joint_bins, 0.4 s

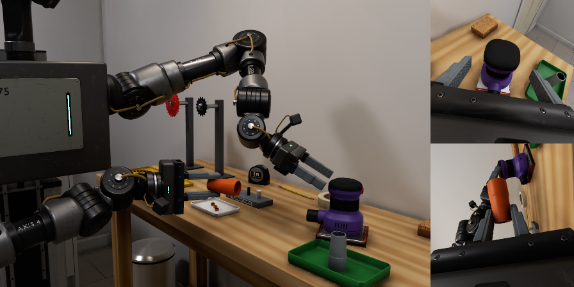R joints 49 -5 -87 102 10 -34 -47, 398 302 960, 34 94 -4, 2 -5 -100, 30. L joints -28 115 0 131 -27 -59 -30, 500 552 958, 76 43 -48, 49 -87 0, 105. Torso joints 660. Camera 1093 -221 1197, -79 60 -16, 60 80 0

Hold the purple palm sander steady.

128 128 128 128 128 128 128 0 77 122 153 96 177 134 87 214 128
